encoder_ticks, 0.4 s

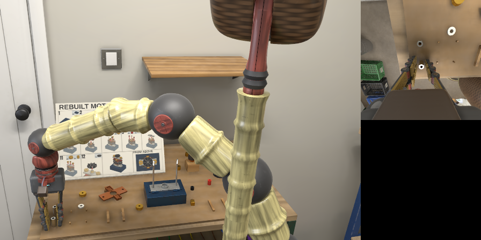R joints -45 27 20 70 0 63 57, 512 487 29, 0 0 -100, -21 -98 0, 25. Torso joints 27. Base. Camera -439 520 766, 83 -40 -39, -42 -91 5
1533,2356,2273,2846,2048,2763,2698,25,27,0,0,2048

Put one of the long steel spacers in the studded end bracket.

1534,2356,2273,2846,2048,2762,2698,8,27,0,0,2048
